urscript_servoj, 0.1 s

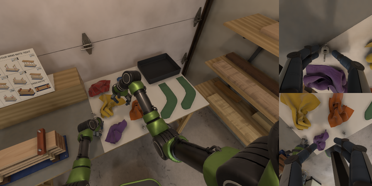R joints -18 24 87 33 -88 128, 598 6 261, 0 0 -100, -25 -97 0, 44, tips 0 -31 146, 12 30 147, -12 30 147. L joints 0 4 73 23 -42 144, 541 195 17, 0 0 -100, 91 -40 0, 33, tips 0 26 145, 12 -24 147, -12 -25 147. Torso joints 779. Base. Camera 107 -13 977, 60 -11 -79, -18 -98 0
servoj([-0.3089, 0.4253, 1.5215, 0.5701, -1.5281, 2.2327]) # right
rq_move(167) # right
set_thumb([0.000, -0.031, 0.146]) # right
set_index([0.012, 0.030, 0.147]) # right
set_middle([-0.012, 0.030, 0.147]) # right
servoj([0.0044, 0.0776, 1.2807, 0.3952, -0.7405, 2.5115]) # left
rq_move(188) # left
set_thumb([0.000, 0.026, 0.145]) # left
set_index([0.012, -0.024, 0.147]) # left
set_middle([-0.012, -0.025, 0.147]) # left
set_torso([0.779])
set_base([0.000, 0.000, 0.0000])

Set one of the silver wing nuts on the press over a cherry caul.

servoj([-0.3089, 0.4263, 1.5204, 0.5701, -1.5282, 2.2328]) # right
rq_move(166) # right
set_thumb([0.000, -0.032, 0.145]) # right
set_middle([-0.012, 0.031, 0.147]) # right
servoj([0.0044, 0.0781, 1.2757, 0.3964, -0.7364, 2.5083]) # left
rq_move(209) # left
set_thumb([0.000, 0.021, 0.146]) # left
set_index([0.012, -0.019, 0.147]) # left
set_middle([-0.012, -0.020, 0.147]) # left
set_base([0.000, 0.000, -0.0004])
